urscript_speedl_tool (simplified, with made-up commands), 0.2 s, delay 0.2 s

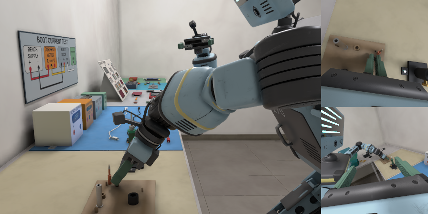R 137 -21 1117, -26 8 -96, -96 12 27, 110. L -105 304 611, -59 81 3, 6 0 100, 7. Camera 336, 0 21 98, 100 0 0

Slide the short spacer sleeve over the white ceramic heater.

right: speedl(in_tool([0.000, 0.000, 0.000, 0.00, 0.00, 0.00]), a=5)
right: rq_move(0)
left: speedl(in_tool([0.057, 0.014, -0.077, 0.00, 0.00, 0.00]), a=5)
left: rq_move(255)
